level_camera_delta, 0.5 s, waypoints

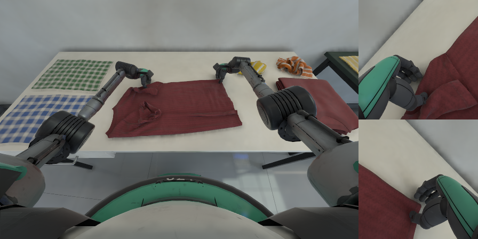R 254 526 615, 0 100 6, -10 -6 99, 29, tips 14 25 124, 21 69 125, 4 70 125, -12 70 121, -28 72 109. L -198 525 567, 1 100 4, -20 4 -98, 34, tips 15 -23 123, 21 -72 125, 4 -72 125, -12 -73 122, -28 -75 109. Base. Head 0 54. Camera 1323, 0 86 51, 100 0 0

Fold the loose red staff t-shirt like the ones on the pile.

R500503500500500500493t501504500i500496500m500496500r500495500l500495500 L500506499500500500492t500497501i500505500m500505500r500505500l500504500 B500500500
